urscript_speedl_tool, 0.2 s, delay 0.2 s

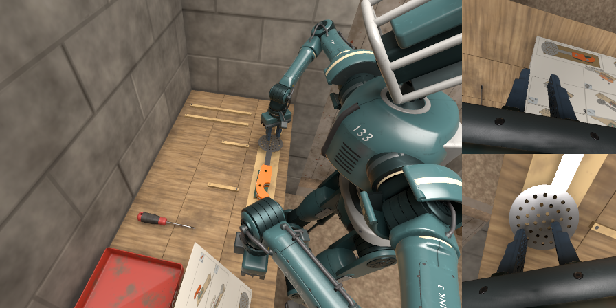R 182 806 816, 0 100 -2, -92 -1 -38, 35. L 56 638 231, -1 100 0, -18 0 -98, 26. Base. Camera 878, 1 75 66, 100 -1 0

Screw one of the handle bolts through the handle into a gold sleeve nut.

speedl(in_tool([-0.080, -0.135, 0.007, 0.00, 0.01, -0.60]), a=5) # right
rq_move(182) # right
speedl(in_tool([0.000, 0.000, 0.000, 0.00, 0.00, 0.00]), a=5) # left
rq_move(195) # left
set_base([0.000, 0.000, 0.00])
